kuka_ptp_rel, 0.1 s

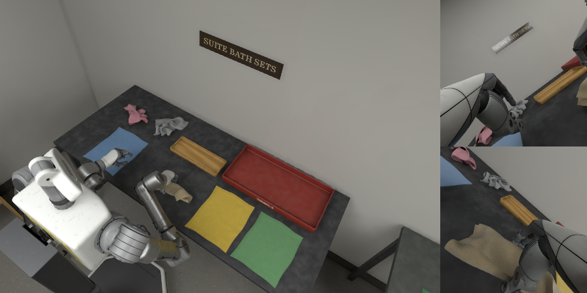R joints 20 13 -53 119 -5 -96 52, 504 -14 73, 0 0 -100, 99 14 0, 56, tips 11 2 134, 26 74 136, 7 76 136, -11 77 131. L joints -21 14 -15 134 -4 -32 12, 490 245 132, 66 -11 -74, -73 12 -67, 18, tips 15 -27 134, 16 -75 135, 7 -47 80, -11 -44 71. Torso joints 782. Base. Camera -98 -641 1433, 56 30 -77, 53 -85 6

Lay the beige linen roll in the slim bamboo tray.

R: PTP_REL {A1 0.56, A2 -0.27, A3 0.46, A4 -0.71, A5 0.35, A6 0.05, A7 -0.03}
R: GRIP(41.7)
L: GRIP(18.5)
